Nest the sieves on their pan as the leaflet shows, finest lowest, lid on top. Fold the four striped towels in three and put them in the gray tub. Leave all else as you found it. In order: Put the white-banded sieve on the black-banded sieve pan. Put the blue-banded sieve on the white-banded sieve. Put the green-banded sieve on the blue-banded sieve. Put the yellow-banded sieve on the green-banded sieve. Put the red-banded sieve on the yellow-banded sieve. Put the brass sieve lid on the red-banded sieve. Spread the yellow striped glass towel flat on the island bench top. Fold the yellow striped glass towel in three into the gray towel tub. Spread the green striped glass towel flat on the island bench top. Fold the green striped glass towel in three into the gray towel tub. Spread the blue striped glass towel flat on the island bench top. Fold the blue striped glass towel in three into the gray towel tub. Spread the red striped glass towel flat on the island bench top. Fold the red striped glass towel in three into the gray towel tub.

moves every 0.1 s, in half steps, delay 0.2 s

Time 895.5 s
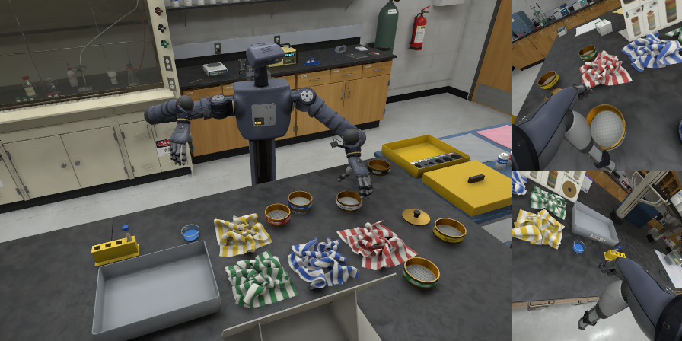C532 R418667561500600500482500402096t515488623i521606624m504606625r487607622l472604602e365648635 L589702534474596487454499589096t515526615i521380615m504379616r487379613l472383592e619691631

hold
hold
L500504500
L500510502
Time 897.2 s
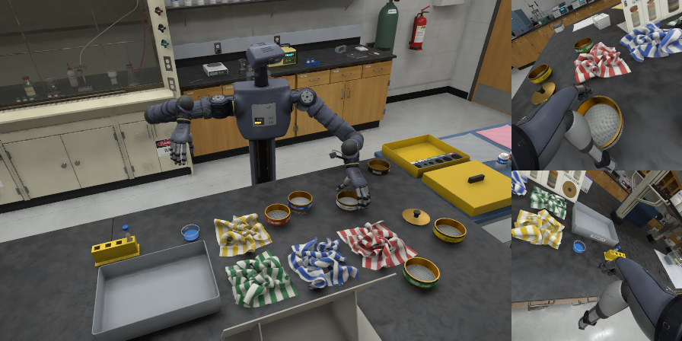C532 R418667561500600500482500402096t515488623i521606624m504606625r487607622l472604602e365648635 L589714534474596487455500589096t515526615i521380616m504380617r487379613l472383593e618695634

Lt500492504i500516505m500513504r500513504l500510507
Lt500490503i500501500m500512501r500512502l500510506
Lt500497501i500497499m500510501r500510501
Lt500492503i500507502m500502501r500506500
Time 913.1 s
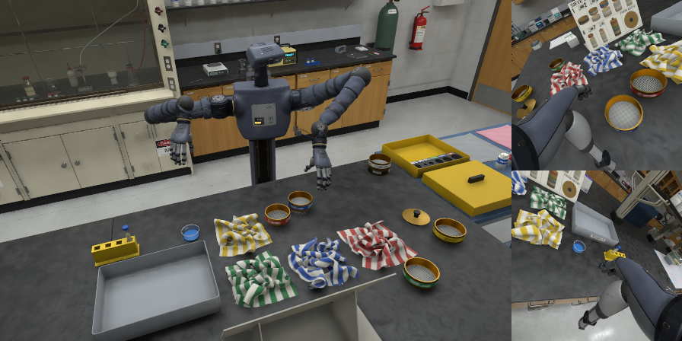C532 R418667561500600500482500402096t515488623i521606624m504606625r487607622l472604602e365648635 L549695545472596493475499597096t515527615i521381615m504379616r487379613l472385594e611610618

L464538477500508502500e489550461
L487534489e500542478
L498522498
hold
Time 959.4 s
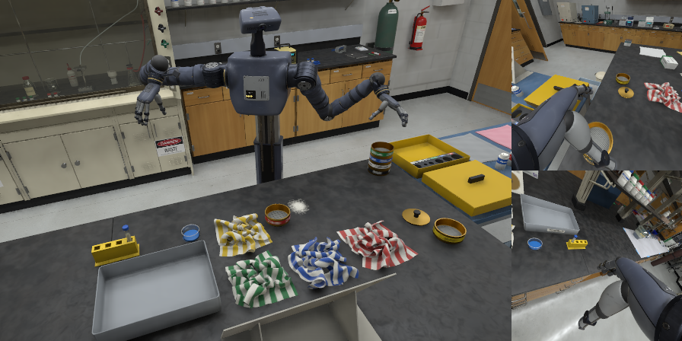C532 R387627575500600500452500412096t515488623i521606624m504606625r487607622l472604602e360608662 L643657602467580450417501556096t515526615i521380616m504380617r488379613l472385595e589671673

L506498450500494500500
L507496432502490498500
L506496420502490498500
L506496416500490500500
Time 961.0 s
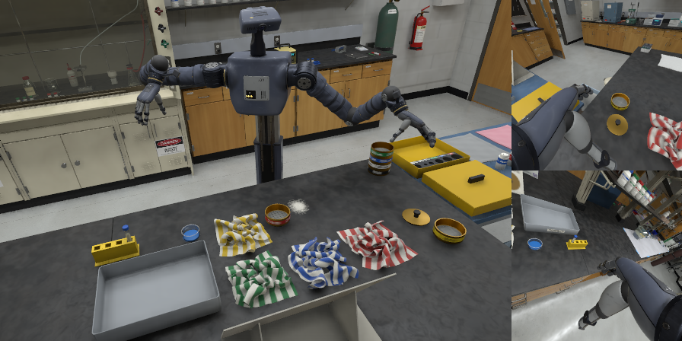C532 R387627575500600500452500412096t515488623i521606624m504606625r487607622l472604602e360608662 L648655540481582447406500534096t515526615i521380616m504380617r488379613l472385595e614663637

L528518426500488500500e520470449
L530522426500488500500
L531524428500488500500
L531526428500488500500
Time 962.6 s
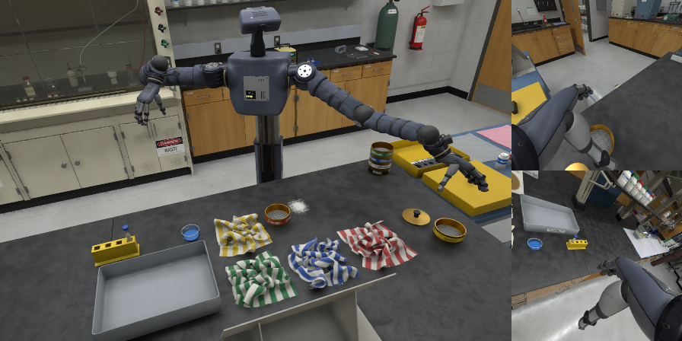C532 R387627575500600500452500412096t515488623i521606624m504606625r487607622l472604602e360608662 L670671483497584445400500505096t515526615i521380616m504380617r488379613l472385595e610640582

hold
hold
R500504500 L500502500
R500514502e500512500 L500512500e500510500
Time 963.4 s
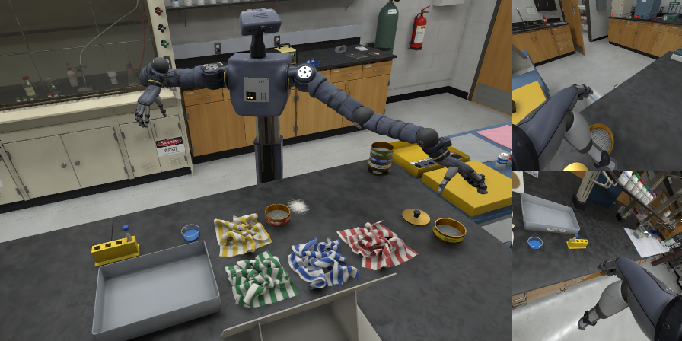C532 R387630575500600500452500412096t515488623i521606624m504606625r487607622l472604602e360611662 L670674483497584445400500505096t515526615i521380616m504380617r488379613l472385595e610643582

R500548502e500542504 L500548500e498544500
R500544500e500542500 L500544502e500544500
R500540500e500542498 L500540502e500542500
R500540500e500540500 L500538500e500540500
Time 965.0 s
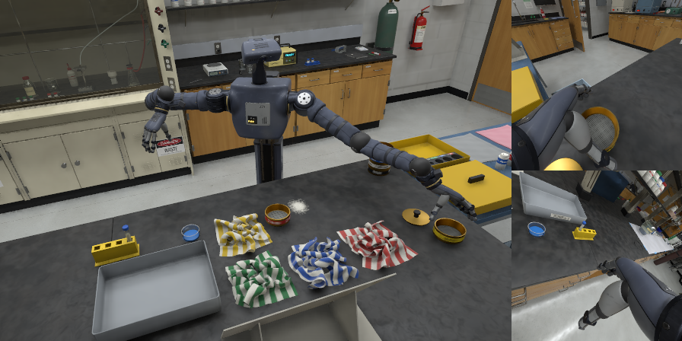C532 R387659575500600500452500412096t515488623i521606624m504606625r487607622l472604602e360640662 L670703483497584445400500505096t515526615i521380616m504380617r488379613l472385595e610672582

L500514500
L498524500
L498532502
L500536502500498498500
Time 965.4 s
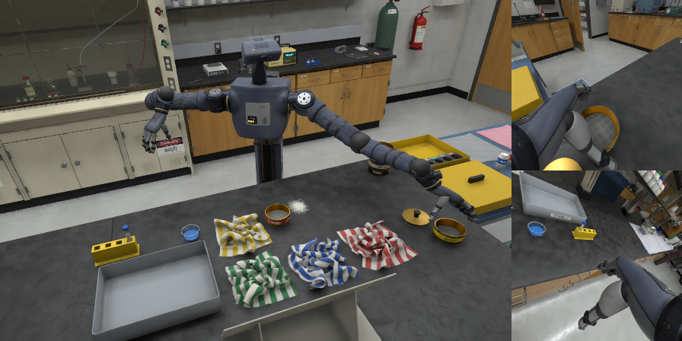C532 R387660575500600500452500412096t515488623i521606624m504606625r487607622l472604602e360640662 L670705483497584445400500505096t515526615i521380616m504380617r488379613l472385595e609672582

L502532500
L500526500
L498516500
hold
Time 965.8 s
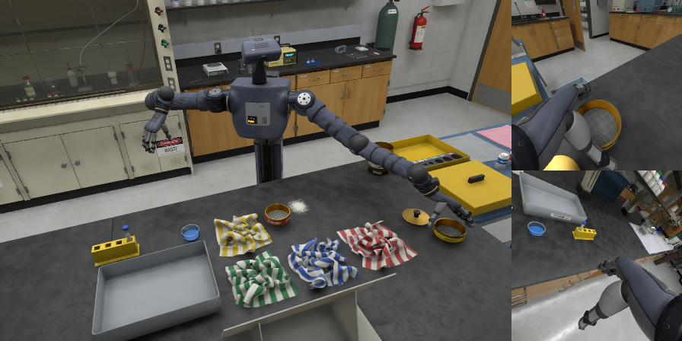C532 R387660575500600500452500412096t515488623i521606624m504606625r487607622l472604602e360640662 L670712483498584445400501504096t515526615i521380616m504380617r488379613l472385595e608675582

L500502500
hold
hold
Lt500497502i500505503m500504503r500506503l500504503
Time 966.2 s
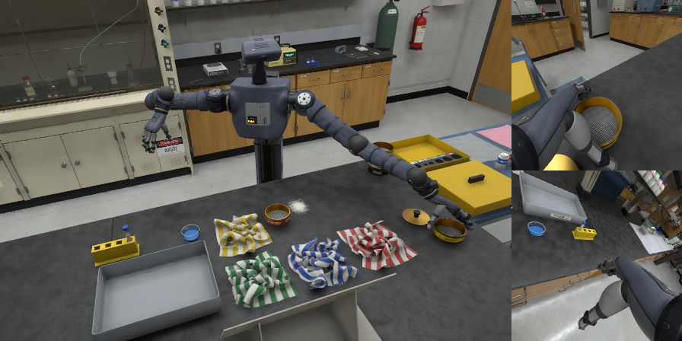C532 R387660575500600500452500412096t515488623i521606624m504606625r487607622l472604602e360640662 L670714483498584445400501504096t515526615i521380616m504380617r488379613l472385595e608675582

Lt500489507i500513508m500512508r500514508l500511508
Lt500488507i500513508m500512508l500511508
Li500513506m500513505r500511505l500513507
Lt500495503i500511503m500513502r500511502l500504502
Lt500494502i499500500m500512501r500511501l500502501
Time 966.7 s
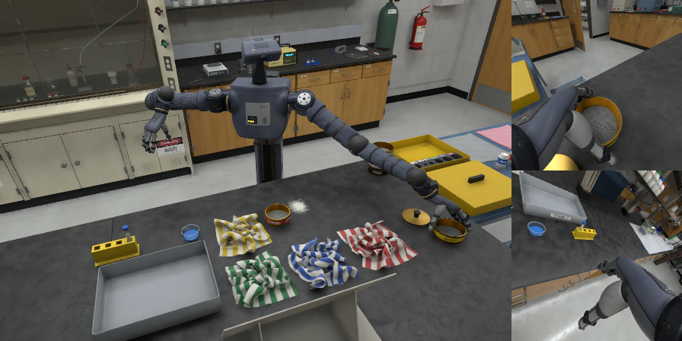C532 R387660575500600500452500412096t515488623i521606624m504606625r487607622l472604602e360640662 L670714483498584445400501504096t515518620i521390622m504389623r488390620l473396603e608675582

Lt500494501i500499500m500501500r500503500l500498499
Lt500478505i500506502m500502501r500501500
Lt500464506i500517504m500506501
Lt499462505i499520504m500511501r500505501
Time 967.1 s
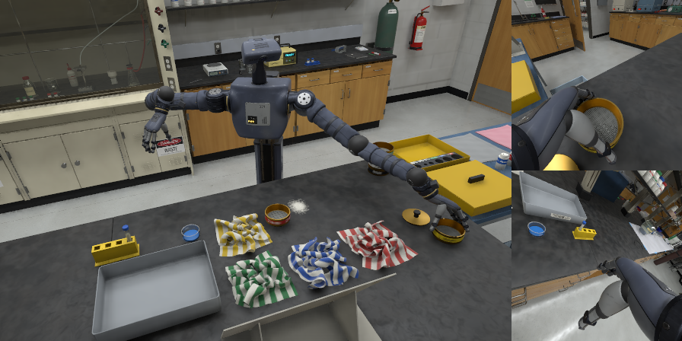C532 R387660575500600500452500412096t515488623i521606624m504606625r487607622l472604602e360640662 L670714483498584445400501504096t515518620i521394624m504398625r488401622l472401605e608675582

Lt498463504i499522505m500517500r500507501
Lt498463503i499525505m500518500r501508501l500502501
Lm501517500
hold
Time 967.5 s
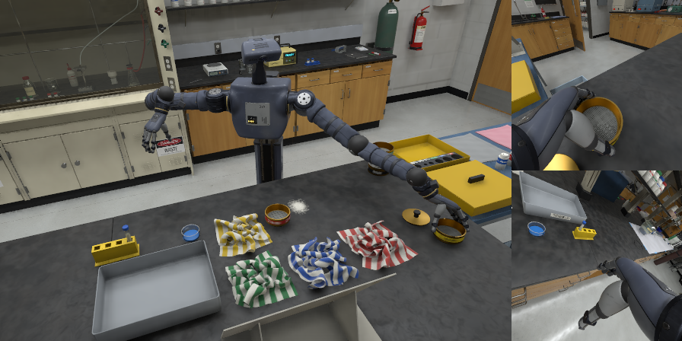C532 R387660575500600500452500412096t515488623i521606624m504606625r487607622l472604602e360640662 L670714483498584445400501504096t516509623i522394624m504396625r487399621l472400605e608675582

hold
R500498500 L500502500
R500492500e500494500 L500496500i498523504m500515500e502492500
R500482500e500482500 L500484500e502480500
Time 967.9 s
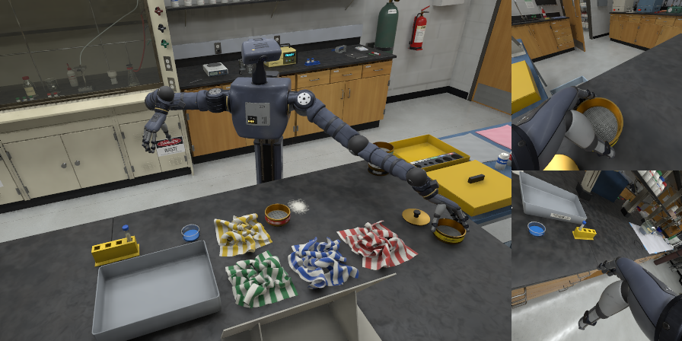C532 R387660575500600500452500412096t515488623i521606624m504606625r487607622l472604602e360640662 L670714483499584445400501504096t515512623i522395625m504397625r488400621l472402606e608675582

R500470500e500468500 L500468500e500466500
R500458500e500458498 L500454502e500458500
R500450502e500454496 L500444502e502454500
R500448502e500456496 L500444500e502456500
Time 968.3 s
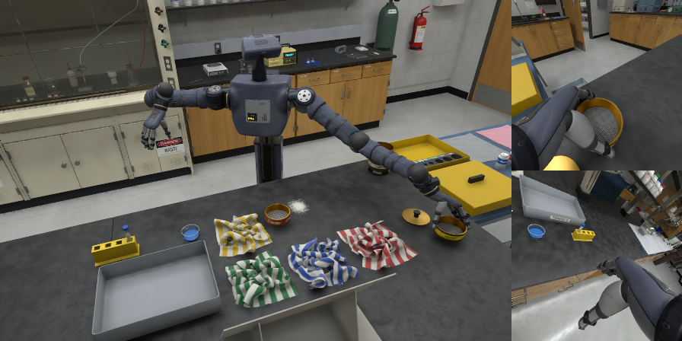C532 R387654575500600500452500412096t515488623i521606624m504606625r487607622l472604602e360637662 L670709483498584445400501504096t514512623i522396625m504397625r487400621l472402606e608671582

R500454500e500460496 L500452500e502460500
R500458498e500462498 L500458500e500460500
R498460500e500460500 L500458500e500458500
R498460502e500460502 L498458500i498521504m502515500r501507501e500458500
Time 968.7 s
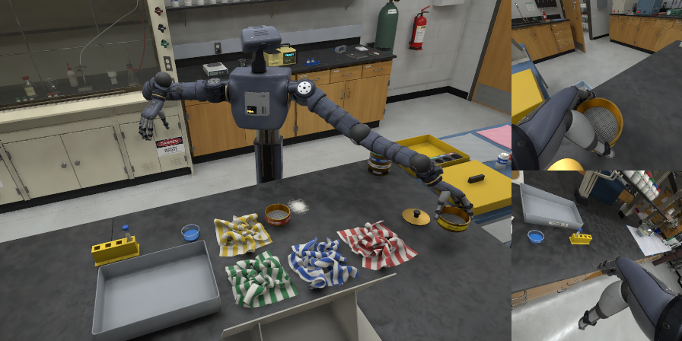C532 R387644575500600500452500412096t515488623i521606624m504606625r487607622l472604602e360627661 L670699483498584445400501504096t514512623i522396625m504397625r487400621l472402606e608661582

R500460502e500458502 L498458502e500458500
R500460500e500456502 L500458502e500458500
R500456500e500456500 L500456500e500456500
R500456500e500458500 L500456500e500456500
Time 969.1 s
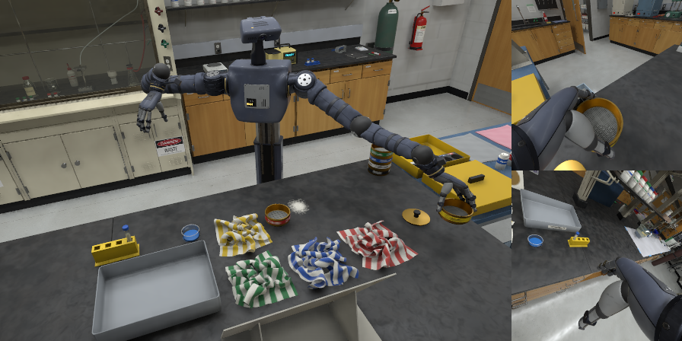C532 R387634575500600500452500412096t515488623i521606624m504606625r487607622l472604602e360618661 L670689483498584445400501504096t514512623i522396625m504397625r487400622l472402606e608652582

R500458500e500458500 L500456500e500456500
R500464502e500458504 L500460502e500458500
R500472502e499460508 L500470502e498462498
R498486502e500476506 L498486500
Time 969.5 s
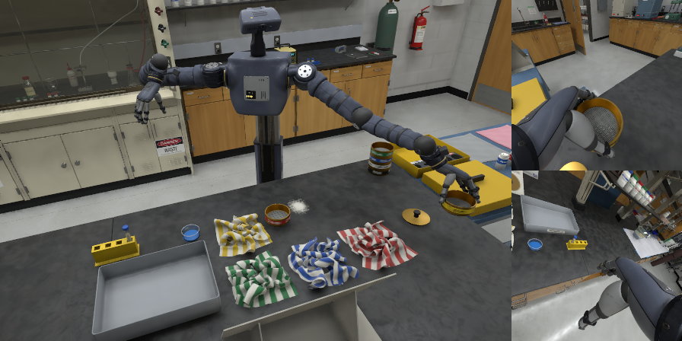C532 R387625575500600500452500412096t515488623i521606624m504606625r487607622l472604602e360608661 L670680483498584445400501504096t514512623i522396625m504397625r487400622l472402606e608642582

L498496500t501462504i497522504
R500500500
hold
R500498500
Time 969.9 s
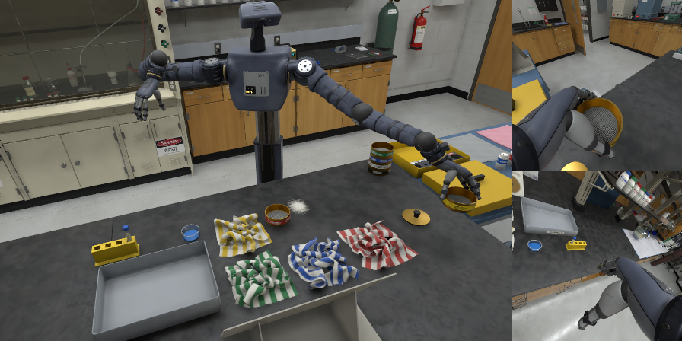C532 R387622575500600500452500412096t515488623i521606624m504606625r487607622l472604602e360603662 L670677483498584445400501504096t515512623i521396625m504397625r487400622l472402606e608637582

hold
L499496508
L495494518500502500500
L490492533500506500500t499463504
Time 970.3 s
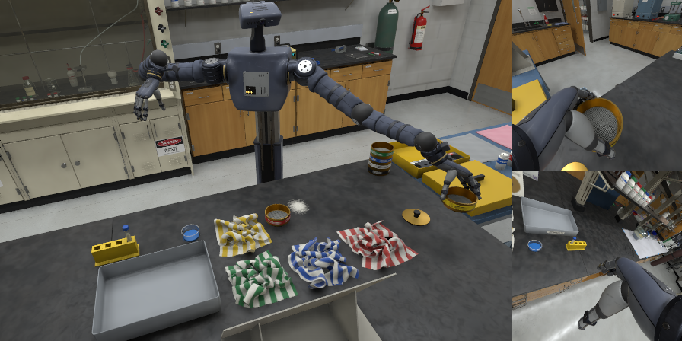C532 R387622575500600500452500412096t515488623i521606624m504606625r487607622l472604602e360603662 L670677483498584445400501504096t515512623i521396625m504397625r487400622l472402606e608638582

L484486553500508502500
L479482567500508502500
L477482570500510500500
L475482570500512500500
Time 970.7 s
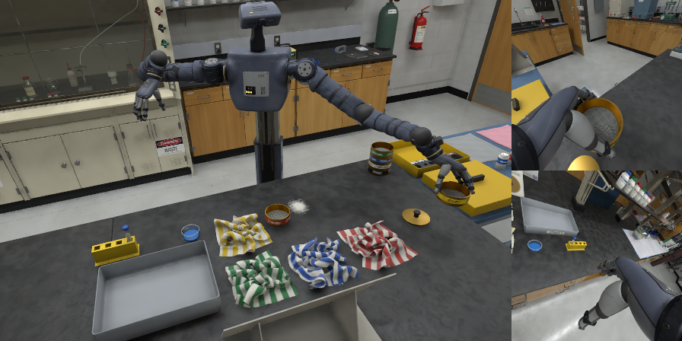C532 R387622575500600500452500412096t515488623i521606624m504606625r487607622l472604602e360603662 L667675492496584445400500508096t515512623i521396625m504397625r487400622l472402606e613642593

L475482570500512502500
L475482570500510502500
L477482570500510502500
L477482572502510500500
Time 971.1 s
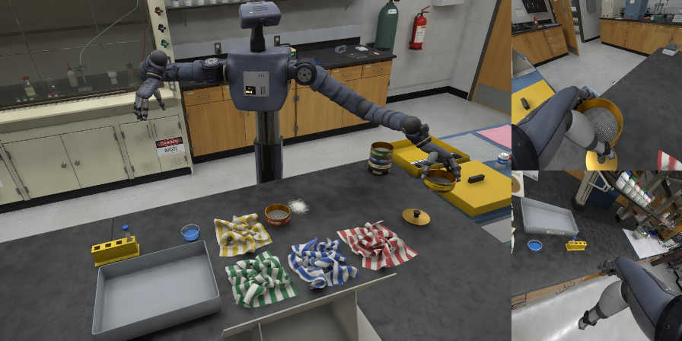C532 R387622575500600500452500412096t515488623i521606624m504606625r487607622l472604602e360603662 L662671507492583446401500516096t515513623i521396625m504397625r487400622l472402606e620646613

L477484572502510500500e499514570
L477484570500510502500e495514570
L479482573500510502500
L481484573500510500500
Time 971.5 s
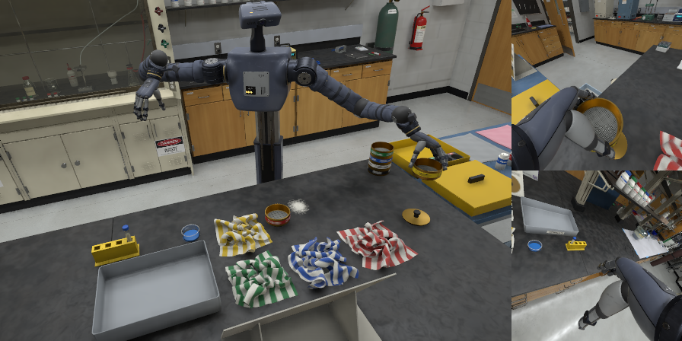C532 R387622575500600500452500412096t515488623i521606624m504606625r487607622l472604602e360603662 L656668523488584447403500523096t515513623i521396625m504397625r487400622l472402606e621649629

L481488573500510500500
L482494575500512500500
L486500575500512500500
L490502575500510500500e473506570
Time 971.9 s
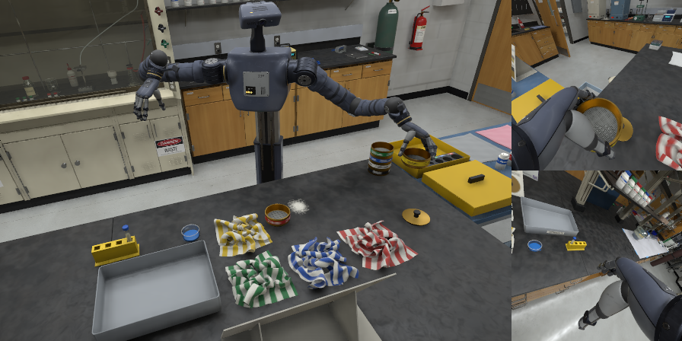C532 R387622575500600500452500412096t515488623i521606624m504606625r487607622l472604602e360603662 L652665539483584448405500530096t515513623i521396625m504397625r487400622l472402606e617653644

L490504575500510500500t499464504m501515501r502507501e471502570
L490504575500510500500e467502568
L490504575500510500500e463500567
L490504575500510500500e461496565
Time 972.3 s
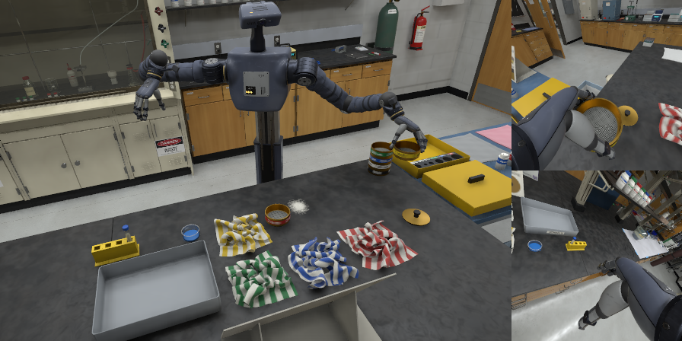C532 R387622575500600500452500412096t515488623i521606624m504606625r487607622l472604602e360603662 L650665554480584449407501537096t515513623i521396625m504397625r487401622l472402606e611655659

L488504575500510500500e459494563
L491504574500510498500e459492563
L491504574500512498500e454496555
L490504575498512500500e445512538
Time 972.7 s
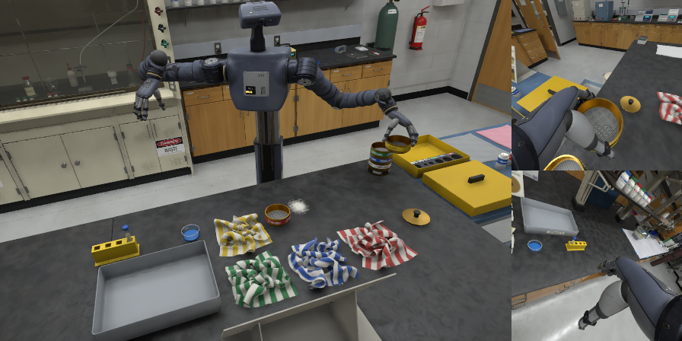C532 R387622575500600500452500412096t515488623i521606624m504606625r487607622l472604602e360603662 L647666573477584450411502545096t515513623i521396625m504398625r488401622l472402606e602655674

L490506575500510500500e445512534
L489508573500510500500
L489510573500510500500
L491524562500508500500
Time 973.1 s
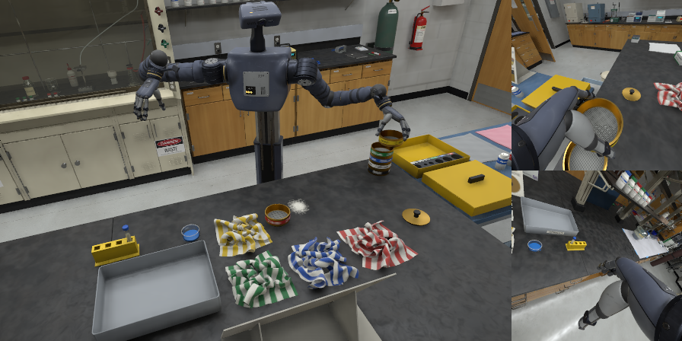C532 R387622575500600500452500412096t515488623i521606624m504606625r487607622l472604602e360603662 L645668590474584452415503552096t515513623i521396625m504398625r488401622l472402606e591656684

L495544542500506500500
L498548522
L499536508
L500520500t498465504i498521504
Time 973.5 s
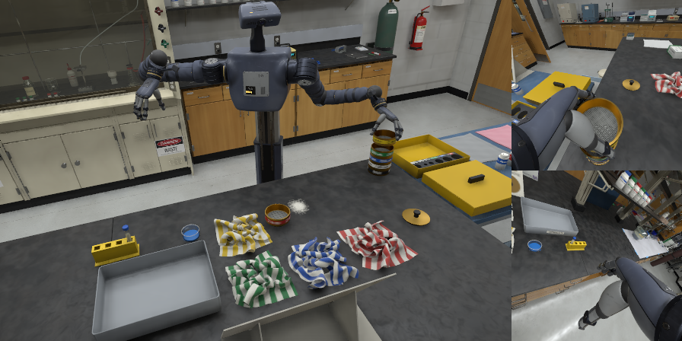C532 R387622575500600500452500412096t515488623i521606624m504606625r487607622l472604602e360603662 L643675602471584453418503557096t515513623i521396625m504398625r488401622l472402606e581656690

hold
hold
hold
hold
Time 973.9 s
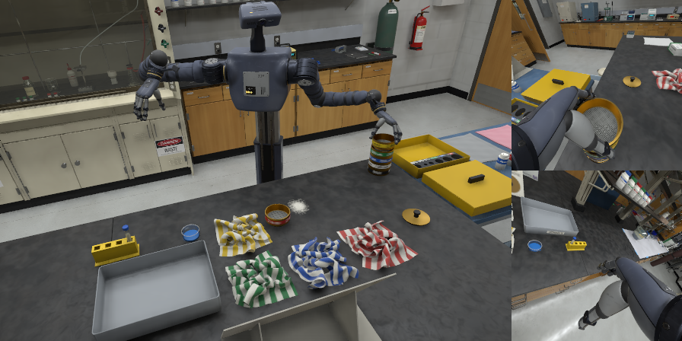C532 R387622575500600500452500412096t515488623i521606624m504606625r487607622l472604602e360603662 L643679602471584453418503557096t514513623i521396625m504398625r488401622l472402606e579657690

L500500500
L500502500
L498506500
L498508500
L500508502
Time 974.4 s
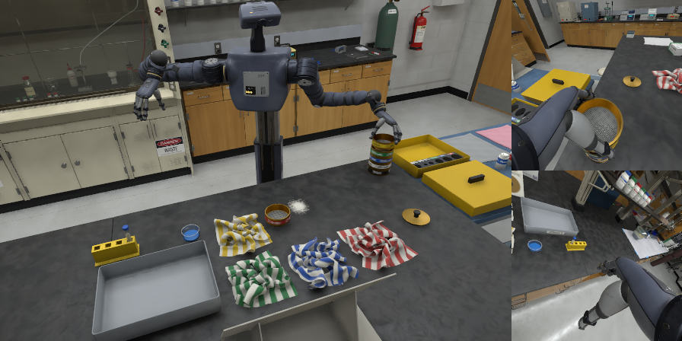C532 R387622575500600500452500412096t515488623i521606624m504606625r487607622l472604602e360603662 L643679602471584454418503557096t514513623i521396625m504398625r488401622l472402606e579657690

L500508502
L500508500
L500508500
L500506500
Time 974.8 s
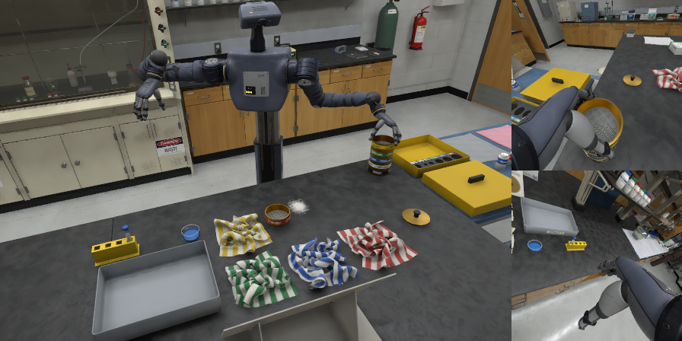C532 R387622575500600500452500412096t515488623i521606624m504606625r487607622l472604602e360603662 L643681602471584454418503557096t514513623i521396625m504398625r488401622l472402606e578658690

hold
L500504500
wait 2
L500502500t499483504i499510503m501507501r501504501
L500500500t499500500i500501500m500500501r500499500
Lt500501500i500499500m500499500r500498500l500498499
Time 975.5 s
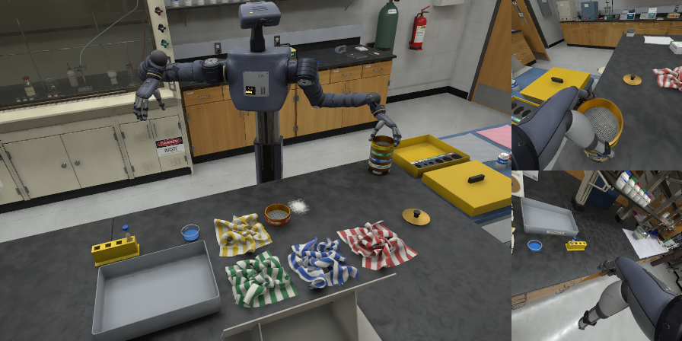C532 R387622575500600500452500412096t515488623i521606624m504606625r487607622l472604602e360603662 L643682602471584454418503557096t515514622i521395624m504397626r488401622l472402606e578658689

Lt500501500i500498500m500497500r500497500l500497498
Lt500501500i500496499m500496499r500496500l500495497
Lt500504498i499493496m500492496r500490497l500491495
Lt500510493i499486491m500485491r500483492l499484489
Lt499511492l499486490
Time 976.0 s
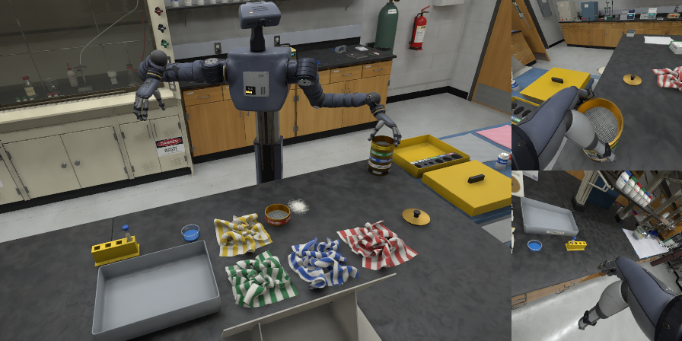C532 R387622575500600500452500412096t515488623i521606624m504606625r487607622l472604602e360603662 L643682602471584454418503557096t515517621i522393624m504395626r488398622l472400604e578658689

Lt502507495i500493495r500490494l500493494
Lt501502499l500497497
Lt499500500
Lt499499500l500499499
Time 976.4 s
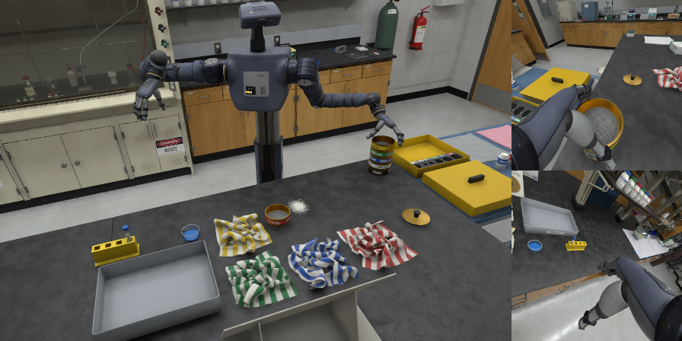C532 R387622575500600500452500412096t515488623i521606624m504606625r487607622l472604602e360603662 L643682602471584454418503557096t515528615i521380615m504380617r488380614l472384593e578658689

Lt500499500
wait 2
L500486500
L500470500
L498448498500502500500
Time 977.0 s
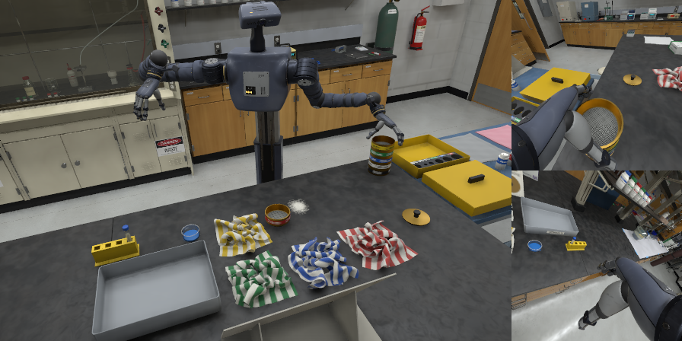C532 R387622575500600500452500412096t515488623i521606624m504606625r487607622l472604602e360603662 L643682602471584454418503557096t515527615i521380615m504380617r488379613l472383592e578658689

L495432490e524492496
L485440465502506500500e530512474
L474460440502510500500
L468482423502512498500
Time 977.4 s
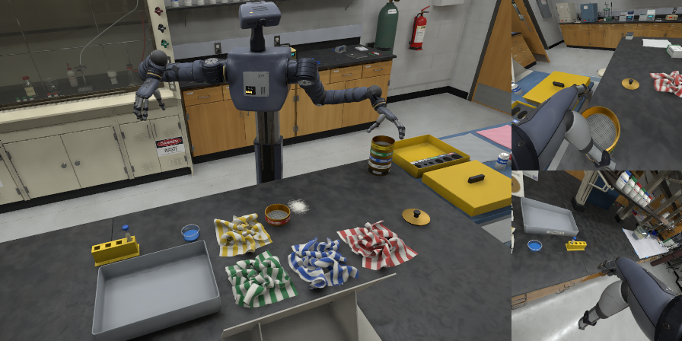C532 R387622575500600500452500412096t515488623i521606624m504606625r487607622l472604602e360603662 L642671601471584454418503557096t515527615i521380615m504380617r488379613l472383592e581656690

L464496419504512498500
L462500419504512498500
L462502419502512498500
L464502419502514498500
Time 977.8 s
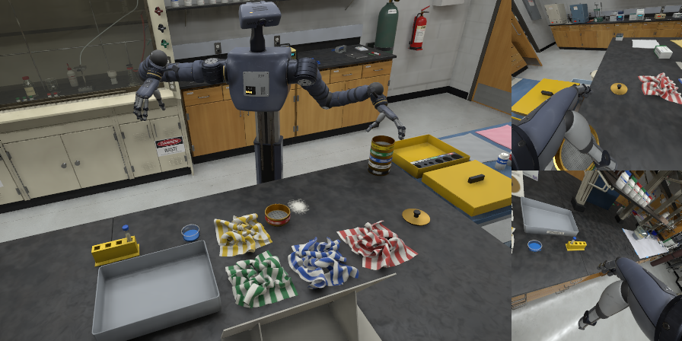C532 R387622575500600500452500412096t515488623i521606624m504606625r487607622l472604602e360603662 L635666586468585458423502564096t515527615i521380615m504380617r488379613l472383592e590658682

L464502417502514498500
L464502417502512498500
L462502419504512498500
L460502421504512498500
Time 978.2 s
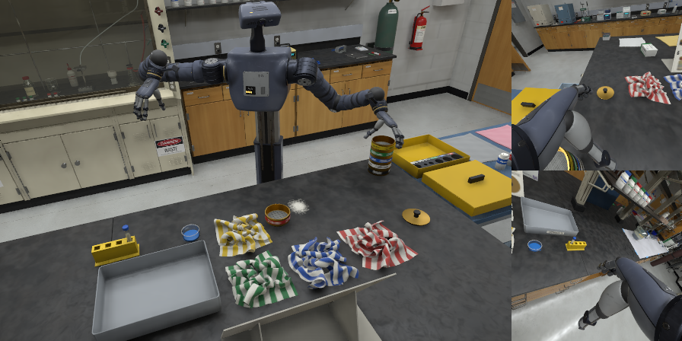C532 R387622575500600500452500412096t515488623i521606624m504606625r487607622l472604602e360603662 L627666568465586464430502571096t515527615i521380615m504380617r488379613l472383592e600659671

L455504425502512498500
L445508436502514498500
L432512449502516496500
L423516460500516496500
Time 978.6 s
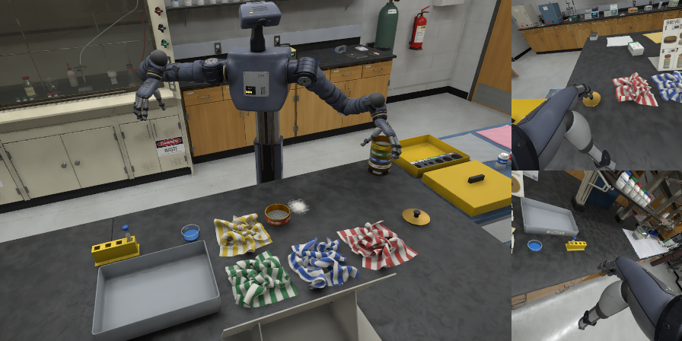C532 R387622575500600500452500412096t515488623i521606624m504606625r487607622l472604602e360603662 L617667550463588470437500578096t515527615i521380615m504380617r488379613l472383592e609658657

L420518466500514496500
L420520468500514496500
L420520466500514496500
L420520466502516498500
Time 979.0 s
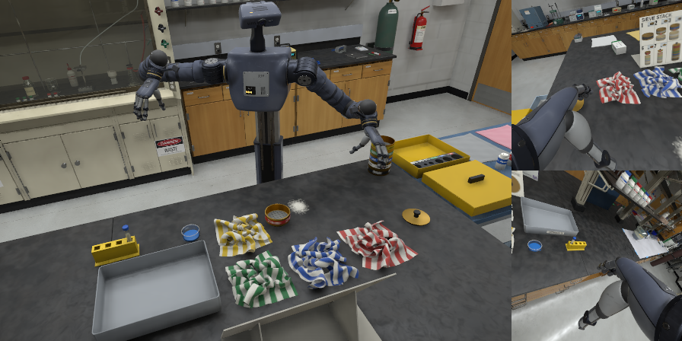C532 R387622575500600500452500412096t515488623i521606624m504606625r487607622l472604602e360603662 L601671541462589476447500585096t515527615i521380615m504380617r488379613l472383592e612659648

L420520468502516498500
L420520468502514496500
L420520468500514496500
L420520466500516496500
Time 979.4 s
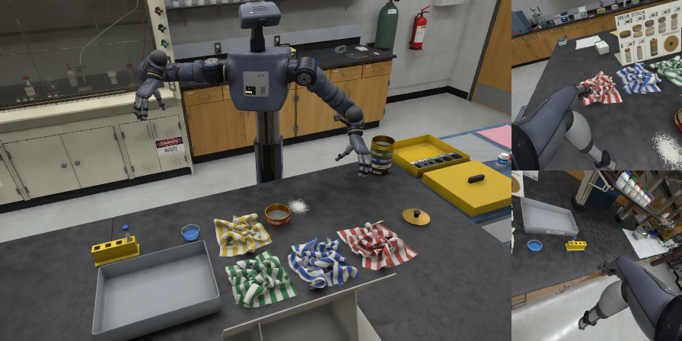C532 R387622575500600500452500412096t515488623i521606624m504606625r487607622l472604602e360603662 L583676534462590481457501590096t515527615i521380615m504380617r488379613l472383592e612660638

L420520466500516496500
L420520466502514496500
L418520468502514498500
L420520468500516498500
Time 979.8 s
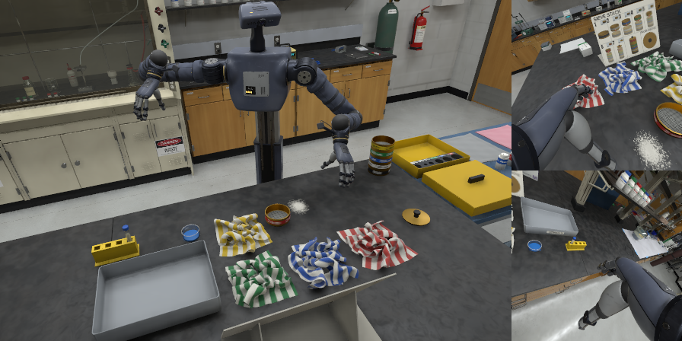C532 R387622575500600500452500412096t515488623i521606624m504606625r487607622l472604602e360603662 L565680526463592486468501595096t515527615i521380615m504380617r488379613l472383592e610662625

L420520470500516496500
L418520474500514496500
L417522478500514498500
L417524486500514498500
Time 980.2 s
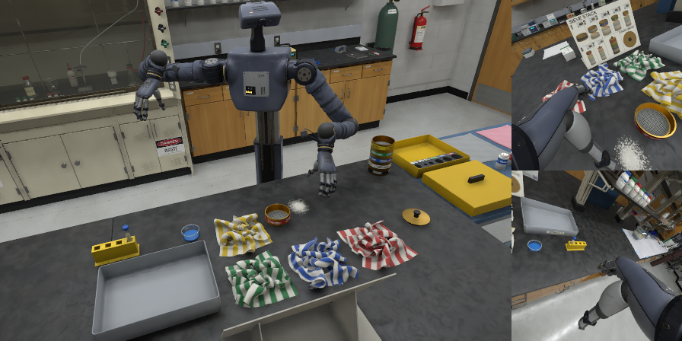C532 R387622575500600500452500412096t515488623i521606624m504606625r487607622l472604602e360603662 L547685520465593492479500598096t515527615i521380615m504380617r488379613l472383592e601667612

L416526494500512498500
L416528500500512498500
L418530500500512498500
L428540499500510498500
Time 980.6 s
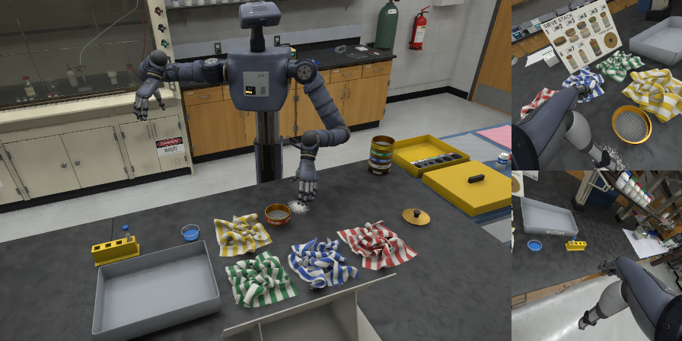C532 R387622575500600500452500412096t515488623i521606624m504606625r487607622l472604602e360603662 L529691516466594496489500599096t515527615i521380615m504380617r488379613l472383592e590671603

L444548500500508498500
L468544500
L488532501498502500500
L498518502
